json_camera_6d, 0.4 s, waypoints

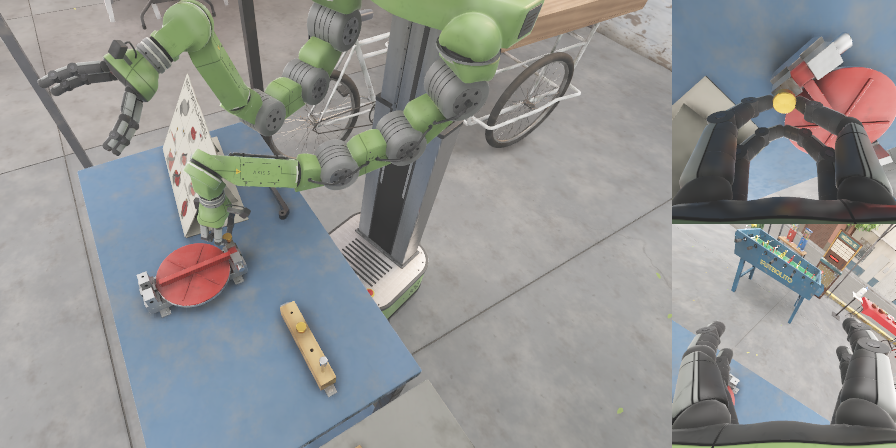R -447 -191 698, -70 70 -13, -70 -71 -6, 126, tips 18 -74 147, 18 74 147, -18 74 147, -18 -74 147. L -313 30 1065, -12 60 79, -19 77 -61, 18, tips 18 17 146, 18 -17 146, -18 -5 142, -18 5 142. Base. Camera 1768, 4 -61 -79
{"right": {"position": [-0.447, -0.191, 0.698], "rotation": [0.138, -0.049, -0.989, -0.703, -0.709, -0.063], "gripper": 0.126, "thumb": [0.018, -0.074, 0.147], "index": [0.018, 0.074, 0.147], "middle": [-0.018, 0.074, 0.147], "ring": [-0.018, -0.074, 0.147]}, "left": {"position": [-0.313, 0.030, 1.065], "rotation": [0.974, 0.224, -0.027, -0.194, 0.770, -0.608], "gripper": 0.018, "thumb": [0.018, 0.017, 0.146], "index": [0.018, -0.017, 0.146], "middle": [-0.018, -0.005, 0.142], "ring": [-0.018, 0.005, 0.142]}, "base": [0.000, 0.000, 0.000]}

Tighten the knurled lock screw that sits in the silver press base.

{"right": {"position": [-0.446, -0.192, 0.698], "rotation": [0.139, -0.048, -0.989, -0.702, -0.709, -0.064], "gripper": 0.126, "thumb": [0.018, -0.074, 0.147], "index": [0.018, 0.074, 0.147], "middle": [-0.018, 0.074, 0.147], "ring": [-0.018, -0.074, 0.147]}, "left": {"position": [-0.302, 0.019, 1.074], "rotation": [0.394, 0.779, -0.488, -0.916, 0.292, -0.274], "gripper": 0.003, "thumb": [0.018, -0.010, 0.132], "index": [0.018, 0.023, 0.122], "middle": [-0.018, 0.020, 0.126], "ring": [-0.018, -0.021, 0.125]}, "base": [0.000, 0.000, 0.000]}
